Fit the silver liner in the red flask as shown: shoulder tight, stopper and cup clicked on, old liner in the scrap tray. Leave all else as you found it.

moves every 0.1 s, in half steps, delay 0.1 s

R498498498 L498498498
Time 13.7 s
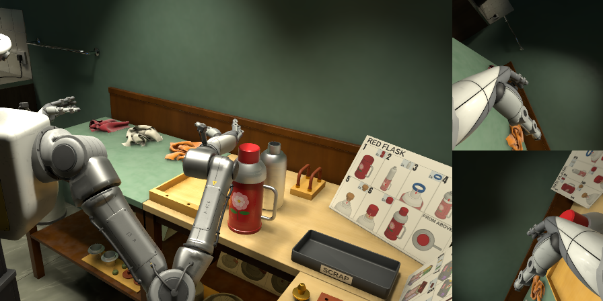C522 R498600549470483594594511532103t509490633i525612635m507613635r489613631e475662430 L360609619588483545545498411104t509510633i525388635m507387635r489387631e288683532

R498494498 L498496498
R496486498e500488502 L496486498e500488500
R496472498e500476502 L496474498e500474500
R496460498e500462502 L496460498e500462500
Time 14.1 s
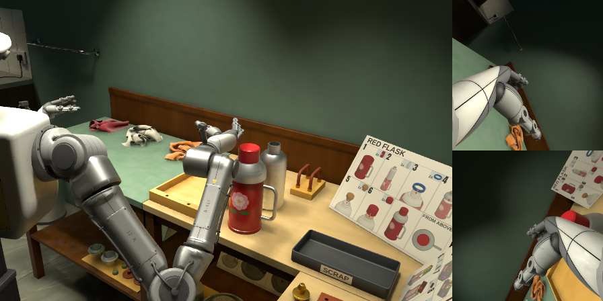C522 R498598549470483594594511532103t509490633i525612635m507613635r489613631e475662430 L360607619588483545545498411104t509510633i525388635m507387635r489387631e288682532

R498450498e504456502 L498452498e502456504
R498442498e507452507 L498442500e503450510
R498446500e506454505 L498448500e501452506
R496450500e504454502 L496450498e502454504
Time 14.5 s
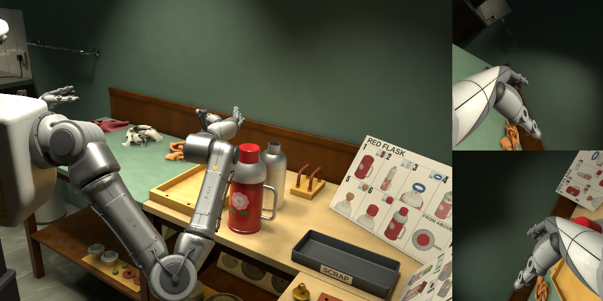C522 R498588549470483594594511532103t509490633i525612635m507613635r489613631e476653431 L360596619588483545545498411104t509510633i525388635m507387635r489387631e289674533

R496456498e500456500 L496458498e500458498
R496456496e498458500 L498456498e502458500
R498456498e500458500 L498456498e500458500
R498452498e502456502 L498454498e502456502
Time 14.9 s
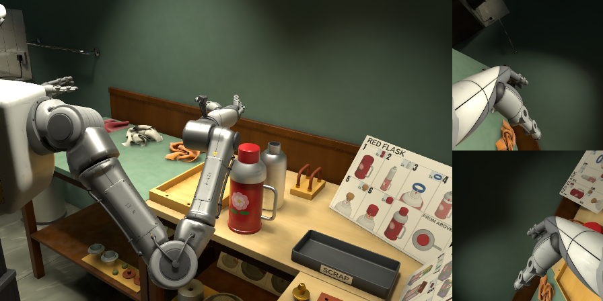C522 R498579549470483594594511532103t509490633i525612635m507613635r489613631e476644431 L360587619588483545545498411104t509510633i525388635m507387635r489387631e289664534

R498456498e500458500 L496458498e500458498
R496456498e498458500 L496458498e500458498
R496454498e500456502 L496454498e500456500
R496454498e500456502 L498454498e502456500
